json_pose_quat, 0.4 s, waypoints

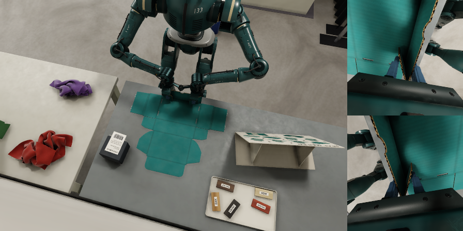R 381 -28 47, 0 1 -100, 100 3 0, 31. L 375 129 49, 0 -1 -100, -100 -3 0, 31. Base. Camera 1060 205 1289, -40 -12 -91, -26 96 -1
{"right": {"position": [0.381, -0.028, 0.047], "rotation": [0.003, -0.697, -0.717, -0.002], "gripper": 0.031}, "left": {"position": [0.375, 0.129, 0.049], "rotation": [0.004, 0.716, -0.698, 0.003], "gripper": 0.031}, "base": [0.000, 0.000, 0.000]}

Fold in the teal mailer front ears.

{"right": {"position": [0.396, -0.039, 0.081], "rotation": [0.003, -0.698, -0.716, -0.003], "gripper": 0.089}, "left": {"position": [0.391, 0.141, 0.082], "gripper": 0.089}}
